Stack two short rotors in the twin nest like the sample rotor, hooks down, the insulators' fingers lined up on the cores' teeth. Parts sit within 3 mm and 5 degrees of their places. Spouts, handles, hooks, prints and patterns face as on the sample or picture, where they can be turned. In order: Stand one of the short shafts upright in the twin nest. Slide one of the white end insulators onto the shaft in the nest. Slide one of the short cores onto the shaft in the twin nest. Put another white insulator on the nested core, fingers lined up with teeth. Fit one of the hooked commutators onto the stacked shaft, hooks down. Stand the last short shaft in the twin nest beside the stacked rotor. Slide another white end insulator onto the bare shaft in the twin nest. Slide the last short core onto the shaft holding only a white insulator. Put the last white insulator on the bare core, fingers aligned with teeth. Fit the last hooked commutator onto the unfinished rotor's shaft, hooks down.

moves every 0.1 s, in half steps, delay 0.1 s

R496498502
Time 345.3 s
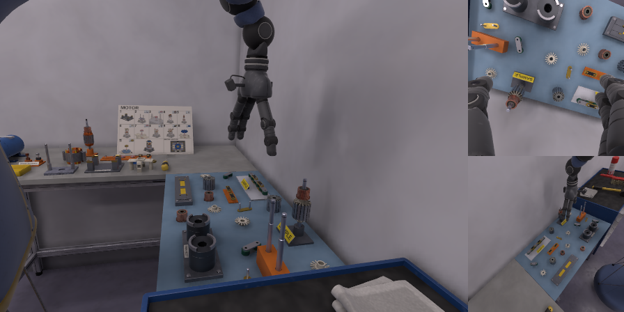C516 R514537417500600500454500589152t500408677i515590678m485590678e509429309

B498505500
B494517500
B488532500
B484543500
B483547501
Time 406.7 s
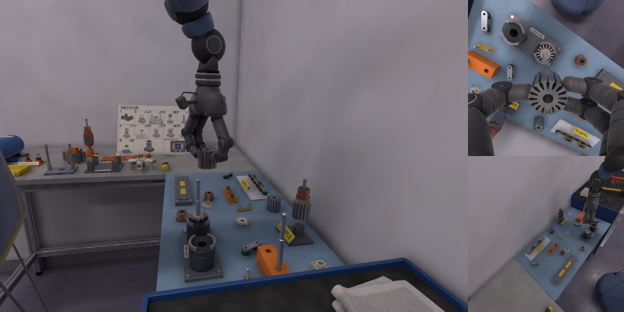C516 R486547403500600501434500575038t500470658i515530660m485531660e489431297

hold
hold
R487500491500498500500
R478504482
R475508481
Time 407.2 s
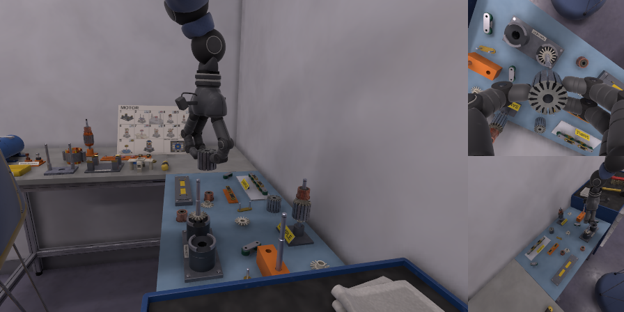C516 R484548402500600500433500574038t500470658i515530660m485531660e489431296

R480512486500498500500
R484516490
R488516495
R492516497e505508502
R496514500
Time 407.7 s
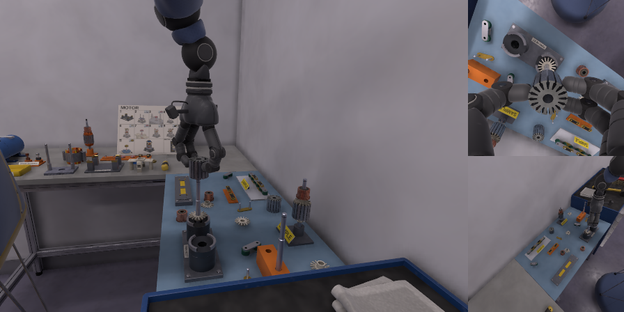C516 R481553398500600500433500574038t500470658i515530660m485531660e490433295

R498518501
R497526499
R497536499
R497542499
R498544501e519524511
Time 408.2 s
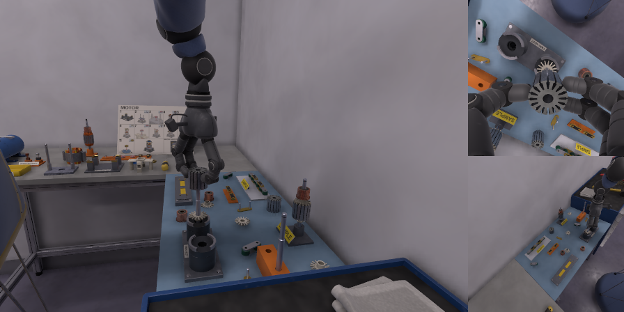C516 R481561398500600500432500574038t500470658i515530660m485531660e494438297

R496542500e515522513
R496534502
R497528499
R497514499
hold
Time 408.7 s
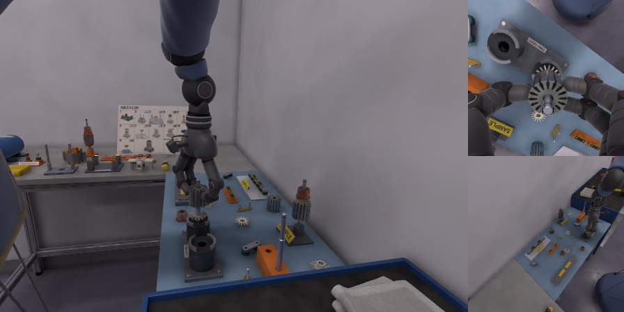C516 R481572398500600500433500574038t500470658i515530660m485531660e498442300

hold
hold
hold
R498508501
R498524501
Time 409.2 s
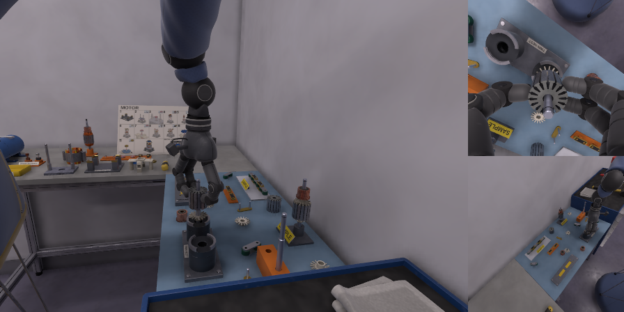C516 R481572398500600500433500574038t500470658i515530660m485531660e498443300

R498538501i500479490m500479492
R498540501e514524515
R496536502
R496528500
R497518499
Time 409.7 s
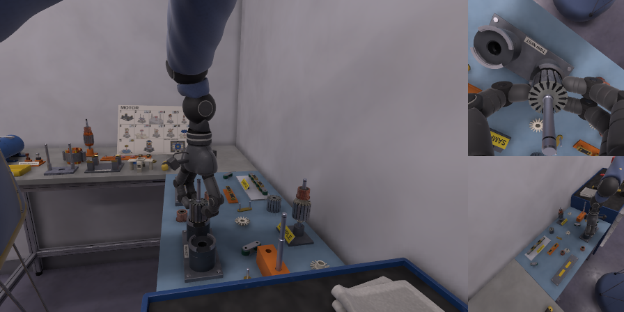C516 R481582398500600500432500574038t500470658i515530660m485531660e502448303

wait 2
Rt500512495i500489496m500489496
R498504501t500500501i500499500m500499500
R498500501t500498500i500501500m500501500
R497496499t500497500i500503500m500503500
R497482499t500497500i500503500m500503500
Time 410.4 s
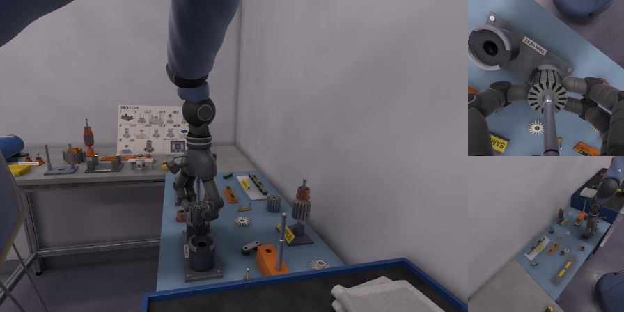C516 R481583398500600500432500574042t500467659i515531660m485532660e502448303

R497462499
R496428500t500499500e474462479
R496402502e463448474
R497392504i500501500e461448470
R504404500t500499500e465460470
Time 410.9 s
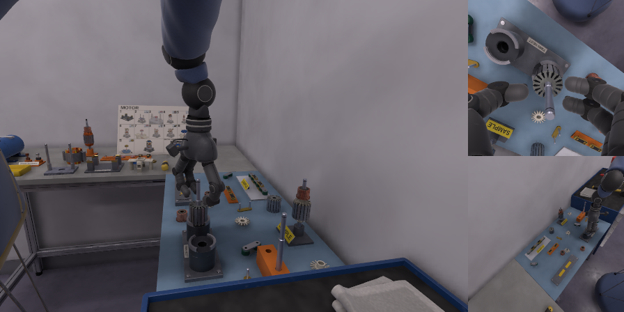C516 R481567398500600500432500574046t500465658i515534660m485535660e494438297

R530434492
R557466485
R582496477
R596512473e510522475
R599524471e512524479
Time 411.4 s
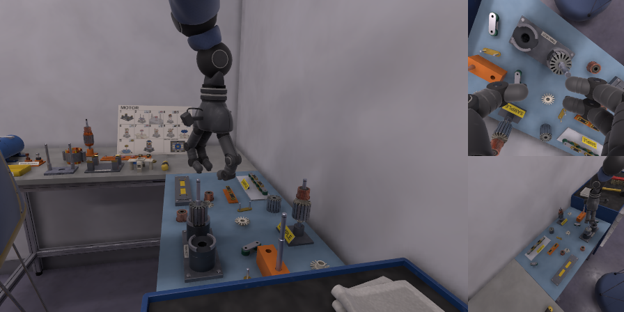C516 R495556394499600500432499574047t500465658i515534660m485535660e492438289

R599528471
R598534472
R596536473
R596542473e519532497
R594544474
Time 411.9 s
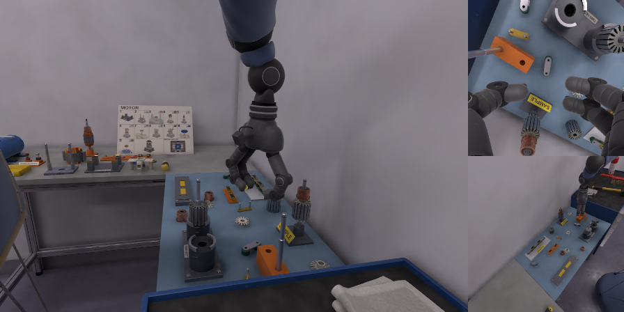C516 R522565386498600500432499574047t500465658i515534660m485535660e497446285

R592548475e530552497
R590552474e535568494
R586558475e531562500
R581564478
R567566482e529556508
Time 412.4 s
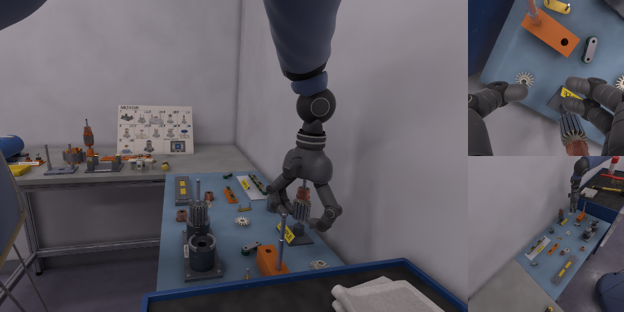C516 R546579379498600500433499574048t500465658i515534660m485535660e504459286

R551564486500498496500e530570501
R530552492e523560497
R513536496
R502516499
hold
